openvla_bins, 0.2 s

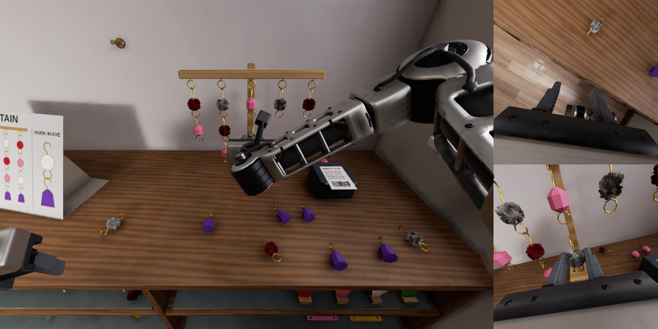R 16 -68 534, 3 -41 91, 100 1 -2, 31. L -338 172 305, -11 58 81, 94 -19 27, 56. Base. Head -19 35. Camera 1248, 0 -82 -58

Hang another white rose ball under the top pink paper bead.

125 126 128 131 125 125 64 128 128 128 128 128 128 129 128 128 128 128 128
